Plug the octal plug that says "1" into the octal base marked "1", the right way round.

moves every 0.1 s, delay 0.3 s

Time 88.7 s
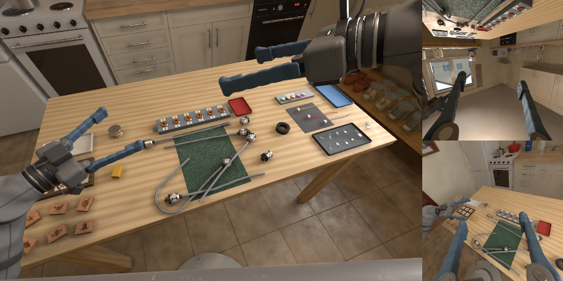C553 R516553330427550547557504582124e623579296 L445592328563507578424481562124e401631206

hold
R498507499500497499500 L503506498498501501500
R494519498500493497500 L507516494495504503500
R491531498501488495500 L511525490492506506500
R489539497501484493500 L512529488490508507500
R489542497501481492500 L512529488489508507500
R489542497501479491500 L511528489489508508500
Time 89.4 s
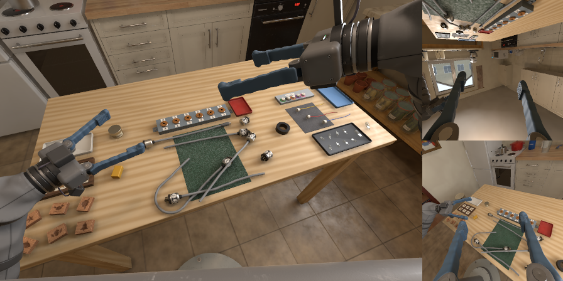C553 R515557329426551544553503585124e623580296 L447595327564510576426481565124e400630205

R490541497501479491500 L511526489489508508500
R491540497501479491460 L511525489489509508460
R492540497501479491460 L510523488489509508460
R493539497501479492460e491505505 L510522488490509508460
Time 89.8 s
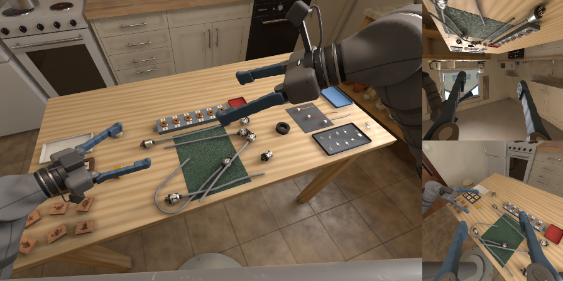C553 R511571329423558528532498595124e623586293 L451604323569525568434483573124e393626205

R493539498501479492460 L510521488490509509500
R494539498501479492460 L510520488490509509500
R495539498501479492460 L509519488490509509460
R496540498501479492500 L509518486491508509460e481487522
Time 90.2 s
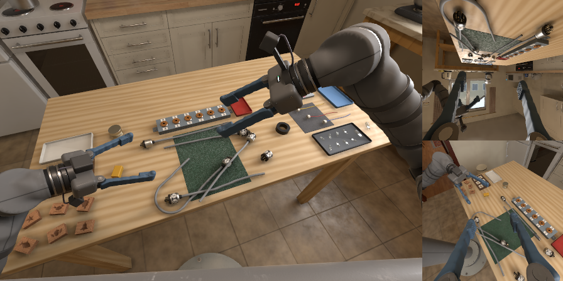C553 R508585328425566509507494600084e621588294 L455612319573539556444487582122e384621209

R496540499501479492460 L509517486491508509460e483487523
R496541499501479492478 L509516486491508510500e484487525
R497542499501479493500 L509516486491509510500
R498543498501479493500 L509515485492509510500
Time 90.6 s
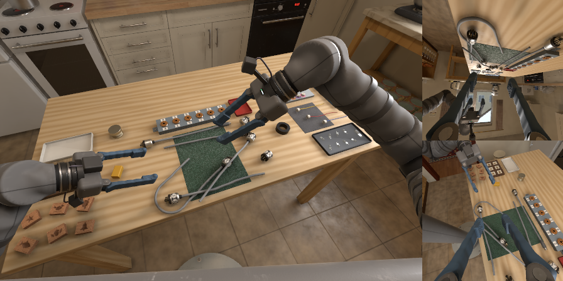C553 R506598327431572492482494598044e618588297 L458619315573553544453491588063e377616216

R498543498501479493500 L509514485492508511500
R497543499502479493500 L508514485492508511500
R497544498502479493500 L509515485493508512500
R498544498502479493500 L510516485493508512500
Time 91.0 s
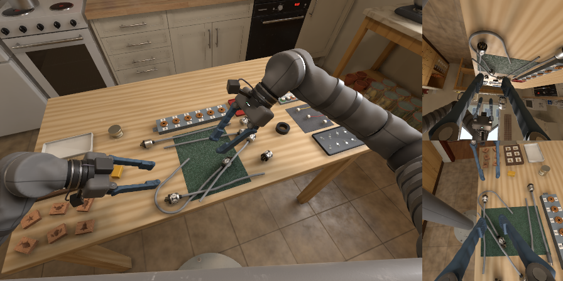C553 R505613327442578476457496590022e612588301 L461624310570565531463495593044e371612224

R497542496502482494500 L510519487494506511500
R496538496502488496500e482507506 L511522491496504508500
R497528496501494498500e489510501 L509520494497503505500
R498516498
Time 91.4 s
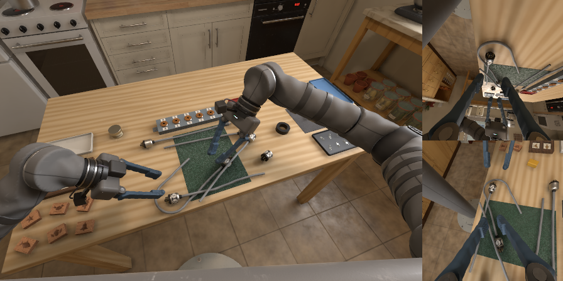C553 R504628326456582464435499576022e605587307 L465630305562576519472499596044e368608235

hold
hold
hold
R496509498500500499500 L504510501
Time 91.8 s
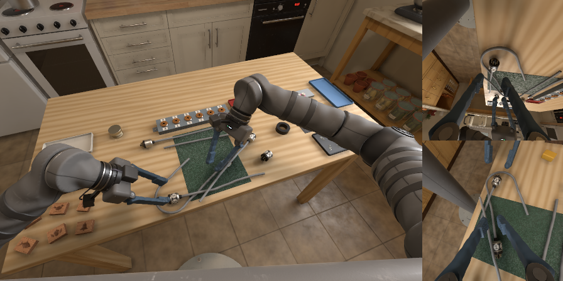C553 R503637325461583461429500571022e601589308 L467636303558581514475500597044e370609241

R492518495 L508520501500500501500
R489526492500500499500 L511528501
R490528492 L512529502
R492526493 L511526502
R495522494 L509522502501500500500e511513495
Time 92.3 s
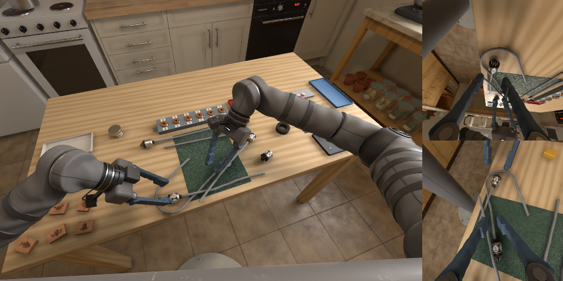C553 R502639324462584461429500571022e599591308 L468638303557581514476500597044e371610241

R497518495 L507517501e509510495
R499514496 L505513501e507508496
L503508501
R500504499
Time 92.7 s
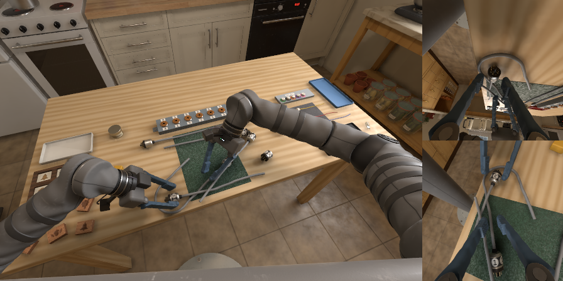C553 R499648322462584461429501571022e597595307 L472648304557581514476500597044e375615240

hold
R500500500500500500478 L500501500500500500460
L500500500500500500460
L500500500500500500460
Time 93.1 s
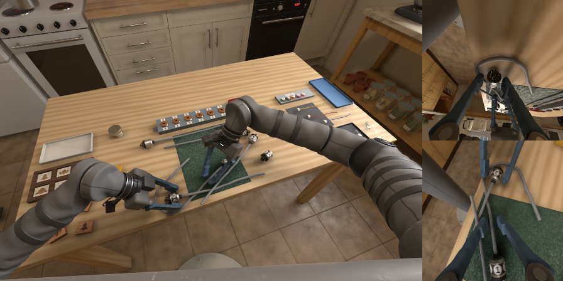C553 R499652321462584461429500571022e597597306 L474651304557581515476499597044e377617239

hold
L500500500500500500460
L500500500500500500490
L500500500500500500490
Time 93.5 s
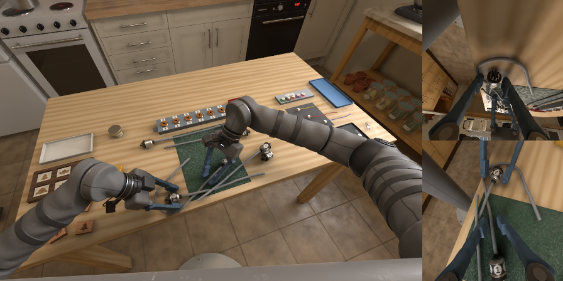C553 R499652321462584461429500571022e597597306 L474651304557581515476499597042e377617239

L500500500500500500490
hold
hold
hold
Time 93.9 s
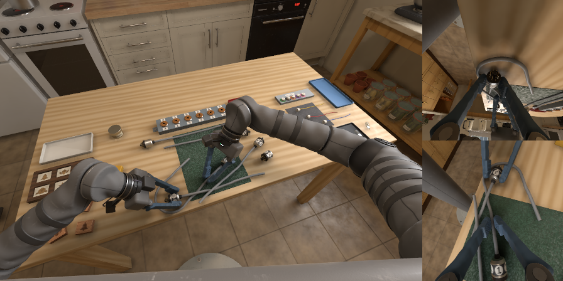C553 R499652321462584461429500571007e597597306 L474651304557581515476499597030e377617239

hold
L500499500
L500493500499500501500
L500486500499500503500
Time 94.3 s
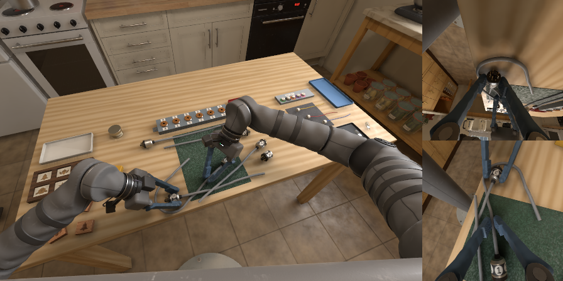C553 R499652321462584461429500571006e597597306 L474651304557581515476499597030e377617239

L500479500499500505500
L500475500498500507500
R495500501 L500476500498500507500
R488499501 L501480500498500506500
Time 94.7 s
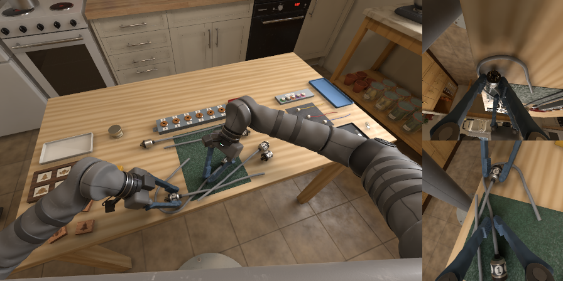C553 R499652321462584461429500571006e597597306 L474650304557581514476500597030e376616241

R477498503 L501487500
R468497505
R461496508
R457496510e459502512
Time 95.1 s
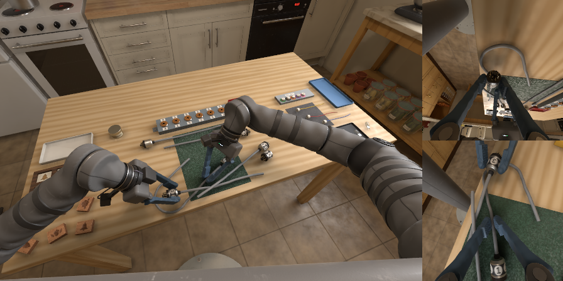C553 R497652321462584461429501571006e596597306 L474641304549586513475499597030e376614251

R456496513
R459497514
R466498513
R474499510
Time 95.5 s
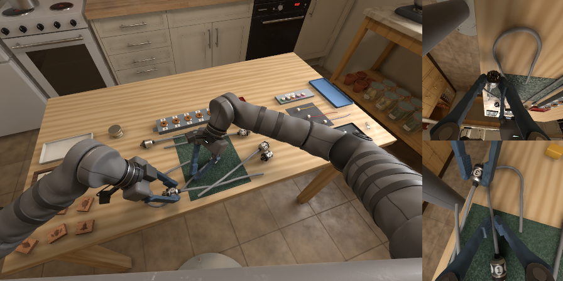C553 R485651323462584461429501571006e584597311 L474640304548587512476500597030e377613254

R485499506
R493499503
hold
hold
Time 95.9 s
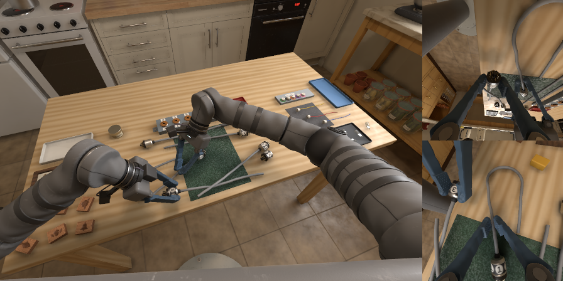C553 R473650328462584461429501571006e571596314 L474640304548587512476500597030e377613253

hold
R496487504 L499507500501500498500
R492472509 L499515500501501496500
R488458515 L499522499502501493500e499509466
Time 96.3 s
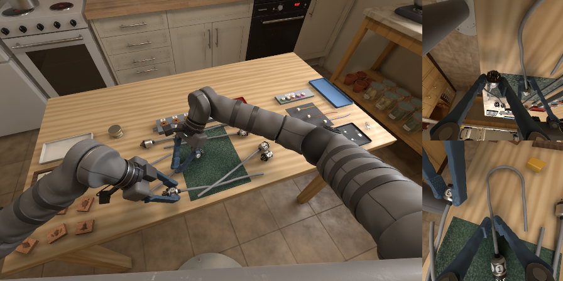C553 R471650328462584462429500571006e570596315 L474640304548587512476500597030e377613253

R488454519500501500500 L499524499502500492500
R490457520497503502500 L499522499502500493500
R491462519493506505500 L499518500
R493468518489508508500 L499512500501500498500
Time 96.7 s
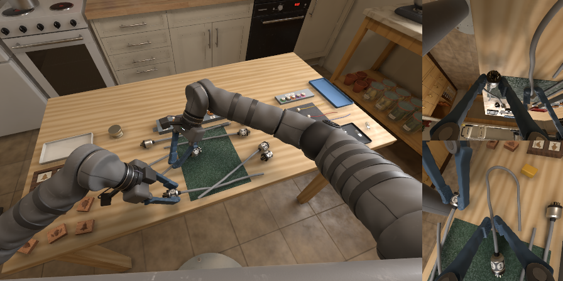C553 R469642331462584462430500571006e568591317 L474644304552585512477500597030e376614248

R494472516487510509500e498505498 L500507500500500499524
R495475515487510509500
R495478515487510510500
R496479516487510510500
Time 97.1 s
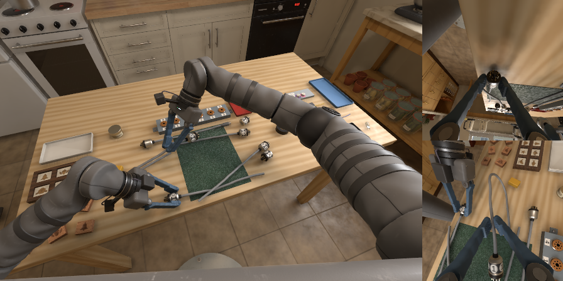C553 R466629338456580459434502575006e565585320 L473650304557581514477500597030e376616239

R497480516486511510500
R497480517486511509500
R498481517486510509500 L500498500
R498482517486510509500 L498485502
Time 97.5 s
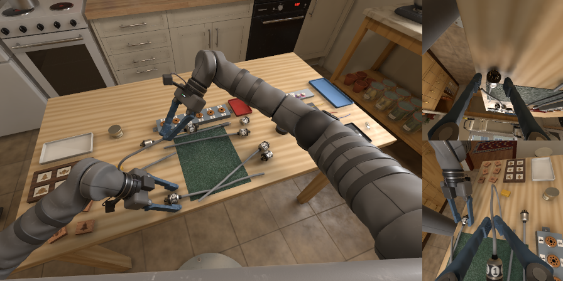C553 R464621343442567453442507581006e564587319 L473651304557581514477500597054e376616239

R499483517486510509500 L495470507501500500500
R500483518486510509500 L492459520505501501500
R500483519486510509500 L491457532509502501500e496490526
R501483519486510509500 L491464543515503501500
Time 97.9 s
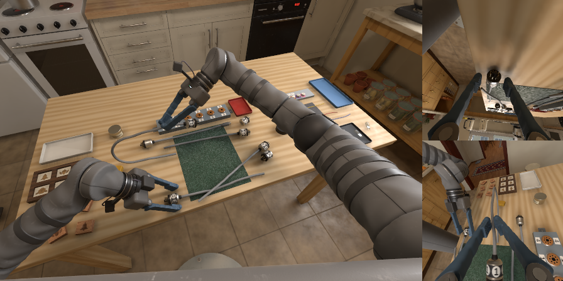C553 R463614349430552451451516586006e563589318 L473650304557581514477500597054e376616239

R501484519485510509500 L493472547520504502500
R503484520485510508500 L494480549523504503500
R504485522485510507500 L496485548524505504500
R506485523485510507500 L497489547523505504500
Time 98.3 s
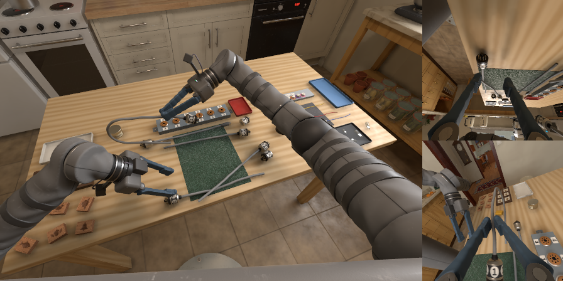C553 R463608355420536452459526588006e563592317 L470636313557580520478491597054e374612248

R509484523485510506500 L498491545523506505500e506505506
R517484522485509502500 L499492542523506505500
R525485519486507498500 L500493539523506506500
R529489515491504495500 L500494536523507507500
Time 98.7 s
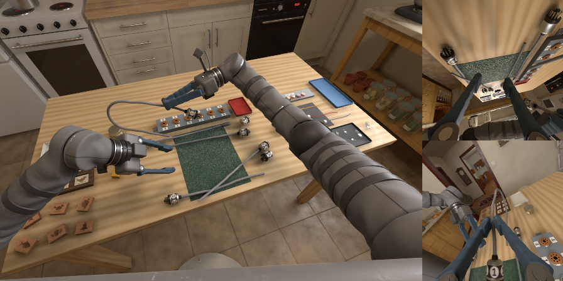C553 R464603362412520457467538586006e561593316 L469630329555574538485464592054e375611252

R526494510497501493500 L501494533523507508500
R517498506 L502494530522507508500
R509499502 L503494526522508508500
L503493523521508508500
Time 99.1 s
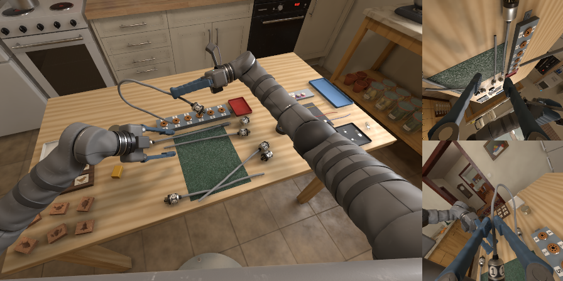C553 R472598369408513463474552582006e565592317 L469628343554566552495440580054e377613254

R501500500 L504493520521509509500
L505492516521509509500
L506492513520510509500
L506491510520511509500
